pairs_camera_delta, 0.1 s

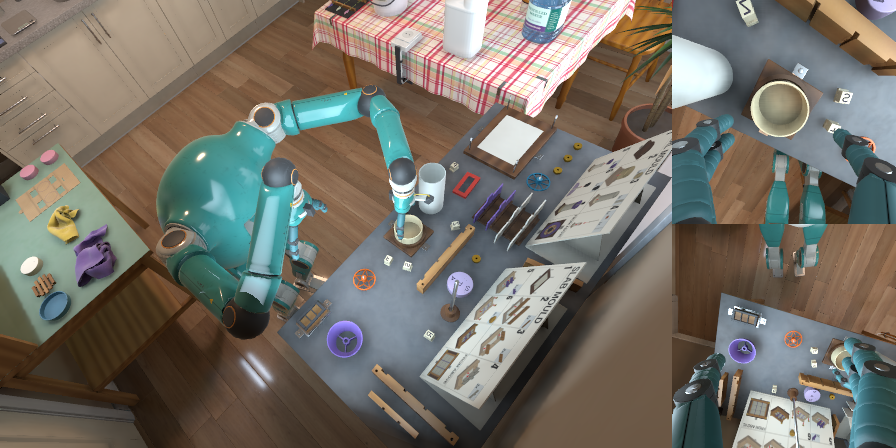R -71 16 990, 18 49 85, 41 -83 39, 126, tips 0 -75 146, 12 74 147, -12 74 147. L 215 -19 1202, 18 50 85, -28 85 -44, 110, tips 0 64 146, 12 -63 147, -12 -64 147. Base. Camera 1173, -18 -49 -85

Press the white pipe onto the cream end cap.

R: position x=+0 y=+0 z=+0 | L: position x=-8 y=-28 z=-44 rotation rx=+0.1 ry=+0.0 rz=+0.0 grip=-10 thumb thumb_x=+0 thumb_y=-8 thumb_z=+1 index index_x=+0 index_y=+7 index_z=+1 middle middle_x=+0 middle_y=+6 middle_z=+1 | base forward=+0 left=+0 turn_left=+0.0
